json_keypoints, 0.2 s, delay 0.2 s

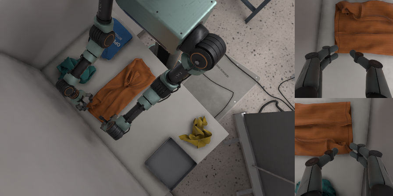R 555 -73 85, 5 36 -93, 100 5 7, 28, tips 0 -23 145, 12 22 147, -12 22 147. L 543 88 90, 8 -36 -93, -100 -4 -7, 28, tips 0 23 145, 12 -22 146, -12 -22 147. Base. Camera 383 246 1322, -8 -7 -99, -69 73 0
{"right": {"points": [549.4, -116.2, 196.5, 531.3, -74.2, 83.0, 578.9, -71.9, 86.3], "thumb": [0.0, -22.9, 145.5], "index": [11.5, 22.0, 146.7], "middle": [-11.5, 21.9, 146.7]}, "left": {"points": [533.8, 131.1, 201.6, 519.0, 87.5, 88.2, 567.0, 89.4, 91.4], "thumb": [0.0, 23.3, 145.5], "index": [11.5, -22.0, 146.2], "middle": [-11.5, -21.8, 146.6]}, "base": [0.0, 0.0, 0.000]}

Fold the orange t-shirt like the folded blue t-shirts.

{"right": {"points": [559.5, -113.6, 197.2, 542.0, -73.7, 82.9, 589.4, -71.4, 86.3], "thumb": [0.0, -22.6, 145.6], "index": [11.5, 21.6, 146.6], "middle": [-11.5, 21.3, 146.7]}, "left": {"points": [547.0, 127.8, 199.8, 533.1, 86.2, 85.5, 581.3, 88.4, 89.1], "thumb": [0.0, 23.4, 145.5], "index": [11.5, -22.3, 146.2], "middle": [-11.5, -22.2, 146.7]}}
